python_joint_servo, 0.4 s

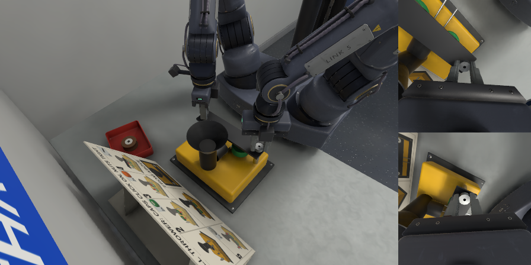R joints -40 24 -17 124 -17 43 96, 337 -96 152, 0 0 -100, -85 -52 0, 23. L joints -18 21 6 125 -29 46 -95, 336 112 153, 0 0 -100, -63 78 0, 23. Torso joints 583. Base. Camera 710 280 676, -44 -48 -76, -70 71 -5
right.servo_j([-0.701, 0.422, -0.304, 2.156, -0.294, 0.746, 1.668])
right.gripper.move(0.023)
left.servo_j([-0.312, 0.375, 0.103, 2.177, -0.508, 0.807, -1.656])
left.gripper.move(0.023)
torso.move(0.583)
base.move(0.000, 0.000, 0.000)

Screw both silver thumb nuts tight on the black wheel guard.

right.servo_j([-0.863, 0.450, -0.497, 2.156, -0.171, 0.729, 2.341])
right.gripper.move(0.038)
left.servo_j([-0.172, 0.380, 0.265, 2.181, -0.579, 0.834, -2.381])
left.gripper.move(0.037)
